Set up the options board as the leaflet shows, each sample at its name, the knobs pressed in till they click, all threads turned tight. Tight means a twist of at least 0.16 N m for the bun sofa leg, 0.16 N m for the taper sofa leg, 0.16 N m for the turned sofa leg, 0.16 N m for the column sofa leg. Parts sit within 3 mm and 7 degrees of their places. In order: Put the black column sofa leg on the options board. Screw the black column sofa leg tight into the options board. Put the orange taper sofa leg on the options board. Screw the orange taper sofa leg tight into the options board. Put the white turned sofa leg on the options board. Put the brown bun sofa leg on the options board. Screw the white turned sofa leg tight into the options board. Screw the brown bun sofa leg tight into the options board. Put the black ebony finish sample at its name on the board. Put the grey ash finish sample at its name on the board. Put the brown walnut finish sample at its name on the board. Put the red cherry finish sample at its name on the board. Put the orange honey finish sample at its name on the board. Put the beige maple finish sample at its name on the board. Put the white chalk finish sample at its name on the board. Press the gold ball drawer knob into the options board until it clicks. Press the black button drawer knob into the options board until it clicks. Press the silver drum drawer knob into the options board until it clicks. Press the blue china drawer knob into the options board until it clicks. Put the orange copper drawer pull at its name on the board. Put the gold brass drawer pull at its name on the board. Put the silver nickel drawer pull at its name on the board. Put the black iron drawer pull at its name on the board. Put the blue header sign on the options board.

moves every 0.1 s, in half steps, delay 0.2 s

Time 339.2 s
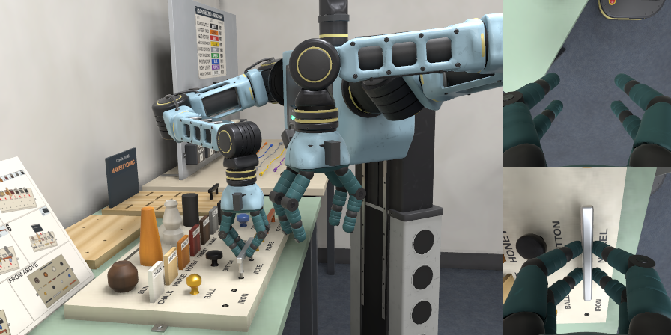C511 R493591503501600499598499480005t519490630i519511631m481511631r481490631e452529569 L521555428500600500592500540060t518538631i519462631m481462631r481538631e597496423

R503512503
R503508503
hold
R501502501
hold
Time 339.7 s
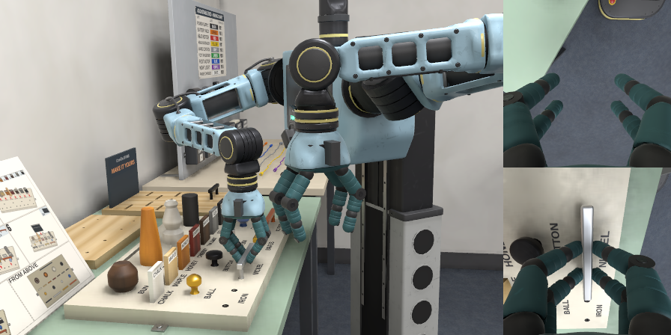C511 R493593503501600499598499480005t519490630i519511631m481511631r481489631e452530568 L521555428500600500592500540060t518538631i519462631m481462631r481538631e597495423

hold
Rt500516492i500472483m500472483r500528483
Rt500506498i500490496m500490496r500510496
Rt500499500i500501500m500501500r500499500
Rt500497500i500503500m500503500r500497500
R500496503t500495500i500505500m500505500r500496500
R500492503t500493500i500506500m500506500r500493500
R500482503t500495500
R500474503r500497500
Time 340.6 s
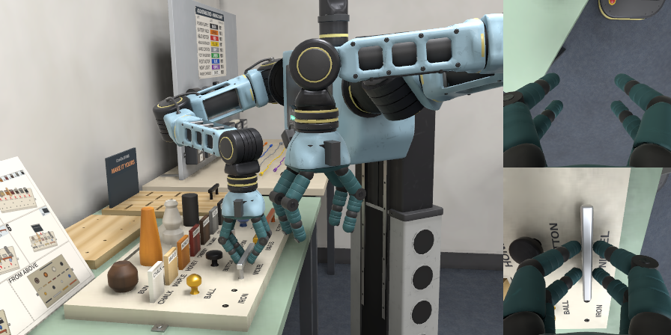C511 R493593503501600499598499480018t519482631i519517631m481517631r481483631e452530568 L521555428500600500592500540060t518538631i519462631m481462631r481538631e597496423

R496462507
R487454515
R470446535
R454442556
R438444580
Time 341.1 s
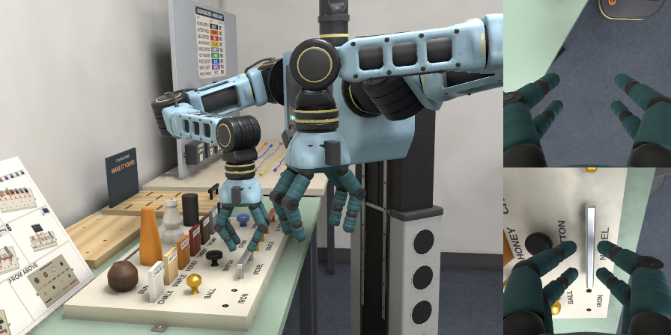C511 R491585506501600499598499480022t519481631i519519631m481519631r481481631e450526571 L521555428500600500592500540060t518538631i519462631m481462631r481538631e597496423

R431450595
R428458607
R428466612
R431474618
R433480621
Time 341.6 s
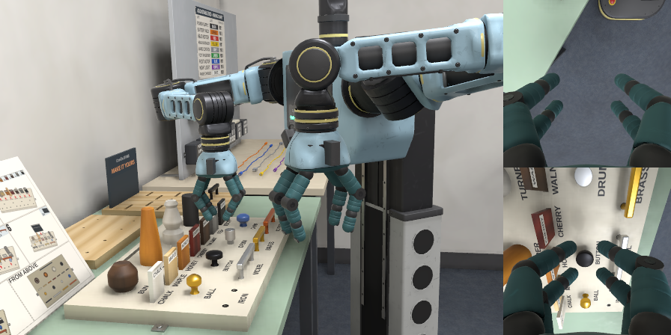C511 R476574525501600498598499480022t519481631i519519631m481519631r481481631e447520597 L521555428500600501592500540060t518538631i519462631m481462631r481538631e597495423

R439486624
R442490627e566474639
R447492629
R452496631
R456500632
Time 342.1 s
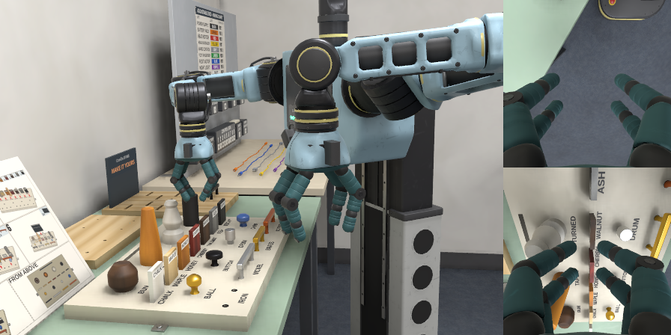C511 R462571554501600498598499480022t519481631i519519631m481519631r481481631e459515628 L521555428500600500592500540060t518538631i519462631m481462631r481538631e597495423

R460502634
R464504635
R470506635
R474510637504502501500
R481512638
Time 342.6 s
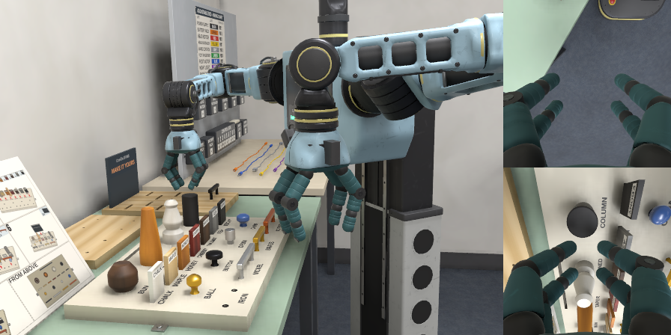C511 R453572582501600498598498480022t519481631i519519631m481519631r481481631e484511650 L521555429500600500592500540060t518538631i519462631m481462631r481538631e597496423

R485514640e613484533
R491516640e607486521
R498520639501500501500e603488514
R504522639e592488505
R511522637e588486501
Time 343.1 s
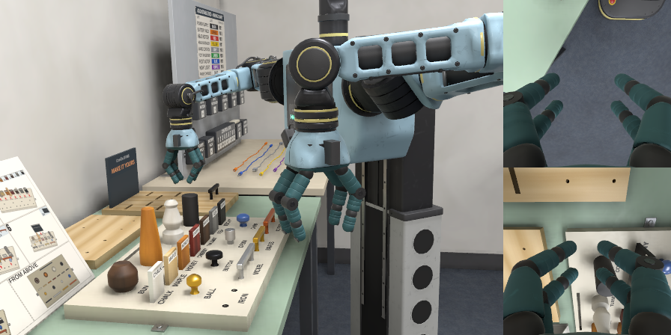C511 R450575609501600499598499480022t519481631i519519631m481519631r481481631e508507657 L521555429500600500592500540060t518538631i519462631m481462631r481538631e597495423

R517524637e578488497
R525526635e572488494
R531528632e565490492
R541530628e557492489
R545530621e551494489
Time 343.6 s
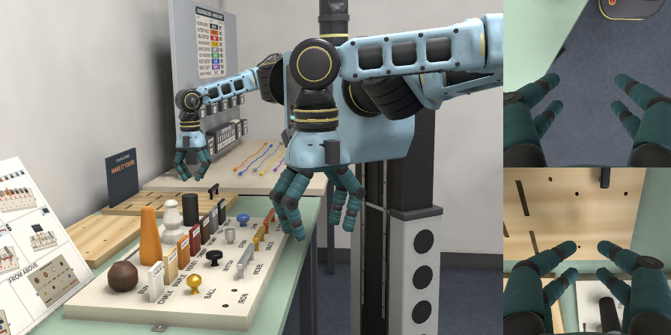C511 R454580638500600499598500480022t519481631i519519631m481519631r481481631e525505656 L521555429500600500592500540060t518538631i519462631m481462631r481538631e597495423

R548530604e545494489
R543526584e538498491
R535522558
R525518537
hold
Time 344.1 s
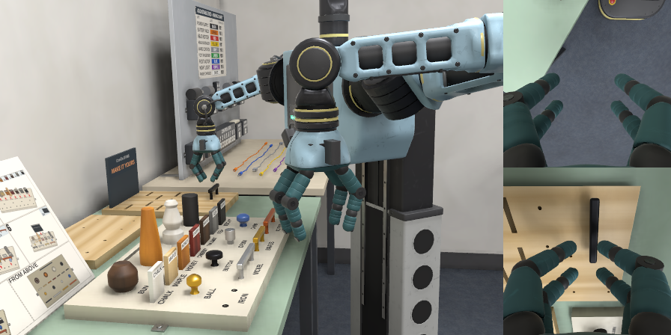C511 R463587660500600499598500480022t519481631i519519631m481519631r481481631e534504654 L521555429500600500592500540060t518538631i519462631m481462631r481538631e597496423

hold
R501500501
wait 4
R500500497
hold
R500500497
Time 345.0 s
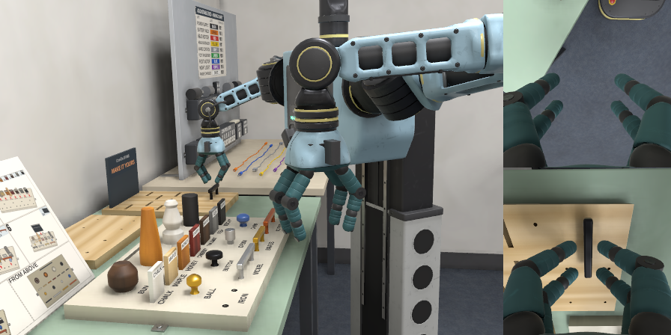C511 R465587661500600500598500480022t519481631i519519631m481519631r481481631e535504654 L521555429500600500592500540060t518538631i519462631m481462631r481538631e597496423

hold
hold
hold
R503510500
R503520500501502501500
R503528500
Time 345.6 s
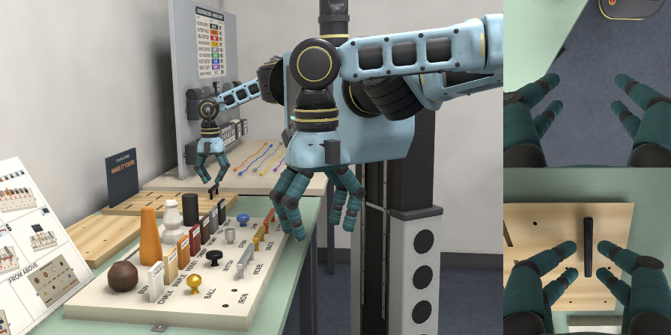C511 R464588661500600500598500480022t519481631i519519631m481519631r481481631e535504654 L521555429500600500592500540060t518538631i519462631m481462631r481538631e597496423

R503532500
R503528500
R500520500
R500512500
hold
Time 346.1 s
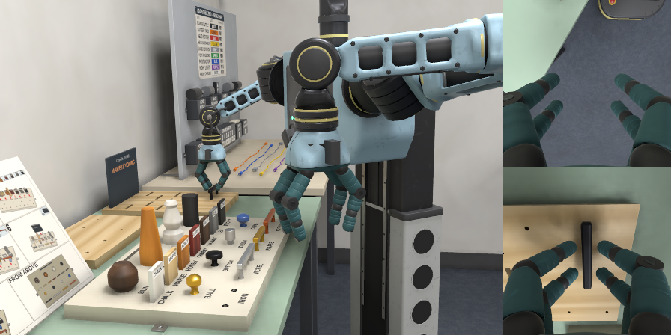C511 R465594661500600500598500479022t519481631i519519631m481519631r481481631e533505655 L521555429500600500592500540060t518538631i519462631m481462631r481538631e597496423

hold
hold
Rt500504501i500495500m500495500r500506500
hold
Rt500504500i500495500m500495500
Rt500506500i500495500m500495500r500506500
